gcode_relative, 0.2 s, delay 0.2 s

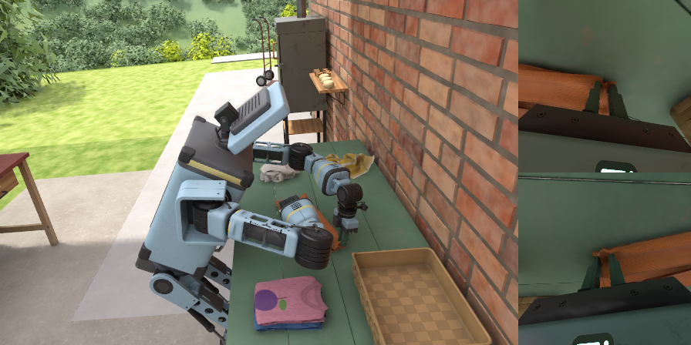R 382 -86 798, 25 6 -97, -24 97 0, 16. L 520 -55 796, -13 -3 -99, 25 -97 0, 15. Base. Camera 262 -1241 1717, -3 89 -45, 100 -2 -9

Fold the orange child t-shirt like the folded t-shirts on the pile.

T1 G91 G1 X-1.2 Y1.0 Z0.8 A0.1 B0.3 C0.0 S8.9
T2 G91 G1 X-0.3 Y1.0 Z0.0 A-0.3 B0.0 C0.0 S8.0
